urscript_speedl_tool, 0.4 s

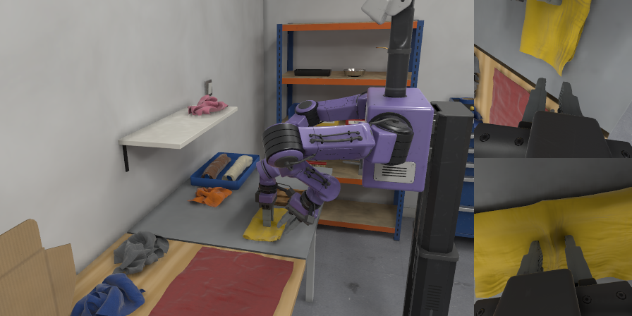R 97 718 1376, 0 100 0, 29 0 96, 33. L 139 657 1217, -56 78 26, 77 61 -17, 21. Base. Camera 732, -1 32 95, 100 3 0

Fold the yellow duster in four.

speedl(in_tool([0.000, 0.002, 0.000, 0.00, 0.00, 0.00]), a=5) # right
rq_move(186) # right
speedl(in_tool([0.000, 0.000, 0.000, 0.00, 0.00, 0.00]), a=5) # left
rq_move(198) # left
set_base([0.000, 0.000, 0.000])
